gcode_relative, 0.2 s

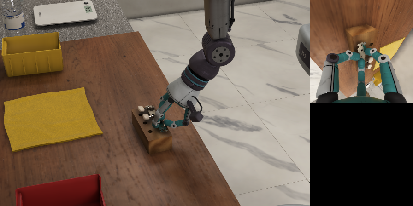R 460 -82 49, 52 -11 -84, 73 -45 51, 10, tips 0 -10 111, 14 8 125, -8 5 111. Camera 735 823 762, -23 -79 -57, -96 28 -1

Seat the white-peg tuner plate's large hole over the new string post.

G91 G1 X0.3 Y0.8 Z-0.4 A0.4 B0.3 C-0.5 S0.0
